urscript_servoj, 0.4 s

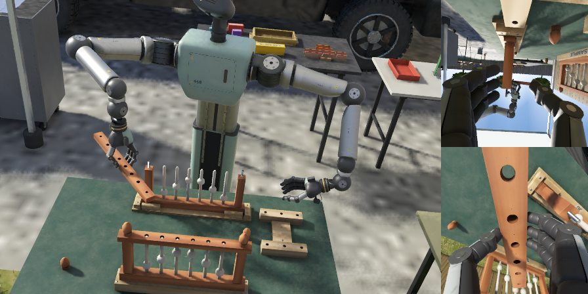R joints 107 56 -112 118 -72 3 12, 479 -258 1058, 8 9 -99, -76 65 -1, 32, tips 0 -26 144, 23 24 146, 0 24 146, -23 24 146. L joints 61 89 -118 89 -11 66 -65, 316 400 944, 15 -91 -38, 99 16 0, 44, tips 0 32 145, 23 -30 147, 0 -30 146, -23 -30 147. Torso joints 852. Base. Camera 1857 343 2199, -81 -13 -57, -22 97 9
servoj([1.8645, 0.9788, -1.9487, 2.0665, -1.2576, 0.0484, 0.2047]) # right
rq_move(191) # right
set_thumb([0.000, -0.026, 0.144]) # right
set_index([0.023, 0.024, 0.146]) # right
set_middle([0.000, 0.024, 0.146]) # right
set_ring([-0.023, 0.024, 0.146]) # right
servoj([1.0733, 1.5562, -2.0563, 1.5618, -0.1874, 1.1483, -1.1395]) # left
rq_move(165) # left
set_thumb([0.000, 0.032, 0.145]) # left
set_index([0.023, -0.030, 0.147]) # left
set_middle([0.000, -0.030, 0.146]) # left
set_ring([-0.023, -0.030, 0.147]) # left
set_torso([0.852])
set_base([0.000, 0.000, 0.0000])

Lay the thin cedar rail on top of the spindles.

servoj([1.8983, 0.8053, -1.8851, 2.1919, -1.2532, 0.1195, 0.2246]) # right
rq_move(220) # right
set_thumb([0.000, 0.005, 0.131]) # right
set_index([0.023, 0.007, 0.141]) # right
set_middle([0.000, 0.007, 0.140]) # right
set_ring([-0.023, 0.007, 0.141]) # right
servoj([1.0749, 1.5580, -2.0554, 1.5634, -0.1916, 1.1482, -1.1413]) # left
set_index([0.023, -0.031, 0.147]) # left
set_ring([-0.023, -0.031, 0.147]) # left
set_base([0.000, 0.000, -0.0001])
